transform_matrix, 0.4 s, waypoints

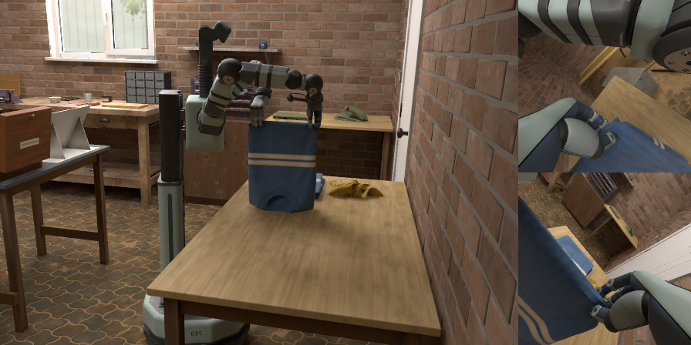R 455 -351 1141, 3 5 -100, 34 94 6, 2, tips 17 33 104, 24 48 105, 2 47 105, -11 43 103. L 245 -275 1138, -4 -10 -99, 34 93 -11, 1, tips 15 -36 102, 15 -50 106, 4 -48 105, -11 -45 103. Base. Camera 58 -2115 1438, 11 96 -26, 99 -11 2
right matrix: -0.940 0.340 0.028 0.455 0.341 0.939 0.052 -0.351 -0.009 0.059 -0.998 1.141; gripper: 0.002; thumb: 0.017 0.033 0.104; index: 0.024 0.048 0.105; middle: 0.002 0.047 0.105; ring: -0.011 0.043 0.103
left matrix: -0.938 0.343 -0.036 0.245 0.345 0.933 -0.100 -0.275 -0.001 -0.106 -0.994 1.138; gripper: 0.001; thumb: 0.015 -0.036 0.102; index: 0.015 -0.050 0.106; middle: 0.004 -0.048 0.105; ring: -0.011 -0.045 0.103
base: 0.000 0.000 0.000

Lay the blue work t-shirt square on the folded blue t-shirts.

right matrix: -0.940 0.340 0.027 0.456 0.341 0.939 0.053 -0.351 -0.008 0.059 -0.998 1.141; gripper: 0.000; thumb: 0.018 0.062 0.087; index: 0.016 0.031 0.097; middle: 0.004 0.038 0.100; ring: -0.011 0.042 0.102
left matrix: -0.939 0.343 -0.036 0.245 0.345 0.933 -0.100 -0.275 -0.001 -0.106 -0.994 1.138; gripper: 0.000; thumb: 0.017 -0.061 0.088; index: 0.017 -0.030 0.097; middle: 0.004 -0.039 0.100; ring: -0.011 -0.043 0.102
base: -0.004 0.015 0.017
